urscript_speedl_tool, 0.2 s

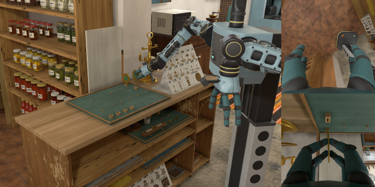R -12 637 1928, -62 57 54, -65 0 -76, 0, tips 19 -5 130, 19 7 131, -19 7 130, -19 -5 131. L 278 416 876, 0 100 0, -14 0 99, 112, tips 19 66 131, 19 -66 131, -19 -66 131, -19 66 131. Base. Camera 751, 1 37 93, 100 -1 0

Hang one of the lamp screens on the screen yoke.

speedl(in_tool([-0.110, 0.002, -0.060, 0.00, 0.00, 0.00]), a=5) # right
rq_move(255) # right
set_thumb([0.000, 0.000, 0.000]) # right
set_index([0.000, 0.000, 0.000]) # right
set_middle([0.000, 0.000, 0.000]) # right
set_ring([0.000, 0.000, 0.000]) # right
speedl(in_tool([0.000, 0.000, 0.000, 0.00, 0.00, 0.00]), a=5) # left
rq_move(0) # left
set_thumb([0.000, 0.000, 0.000]) # left
set_index([0.000, 0.000, 0.000]) # left
set_middle([0.000, 0.000, 0.000]) # left
set_ring([0.000, 0.000, 0.000]) # left
set_base([0.000, 0.000, 0.00])
